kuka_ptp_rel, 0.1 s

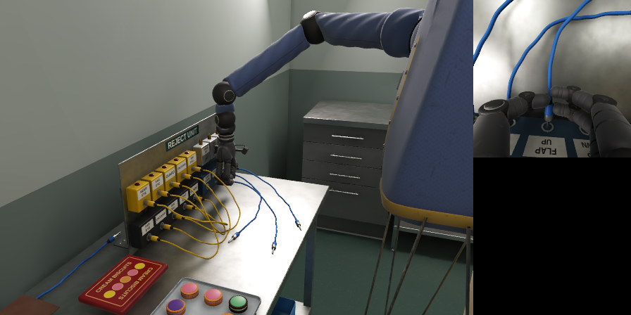R joints 95 46 -125 95 -59 1 46, 756 -380 49, -2 0 -100, -4 100 0, 2, tips 0 -15 159, 15 6 160, -15 12 160. Torso joints 861. Base. Camera 150 938 689, 37 -86 -35, -92 -39 -2

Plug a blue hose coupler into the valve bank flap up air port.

PTP_REL {A1 -0.83, A2 -0.38, A3 0.25, A4 -1.06, A5 0.29, A6 -0.01, A7 -0.50}
GRIP(0.0)
SET_torso({t1 7.2})
